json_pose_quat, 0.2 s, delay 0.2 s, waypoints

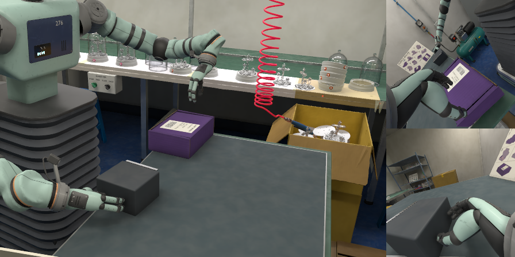R 548 -295 867, 4 88 -47, 100 -5 0, 44, tips 12 11 104, 18 67 105, 3 67 105. L 494 249 969, 0 -2 -100, -8 100 -2, 58, tips 13 -4 105, 18 -74 105, 3 -74 105. Base. Camera 1097 -949 1416, -42 82 -39, 88 47 4
{"right": {"position": [0.548, -0.295, 0.867], "rotation": [0.354, -0.622, -0.591, -0.372], "gripper": 0.044, "thumb": [0.012, 0.011, 0.104], "index": [0.018, 0.067, 0.105], "middle": [0.003, 0.067, 0.105]}, "left": {"position": [0.494, 0.249, 0.969], "rotation": [0.001, -0.038, 0.999, -0.008], "gripper": 0.058, "thumb": [0.013, -0.004, 0.105], "index": [0.018, -0.074, 0.105], "middle": [0.003, -0.074, 0.105]}, "base": [0.000, 0.000, 0.000]}

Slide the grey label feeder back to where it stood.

{"right": {"position": [0.546, -0.271, 0.867], "rotation": [0.359, -0.617, -0.594, -0.370], "gripper": 0.045, "thumb": [0.019, 0.009, 0.105], "index": [0.020, 0.066, 0.106]}, "left": {"position": [0.494, 0.250, 0.968], "rotation": [0.001, -0.038, 0.999, -0.009], "gripper": 0.059, "middle": [0.003, -0.075, 0.105]}}
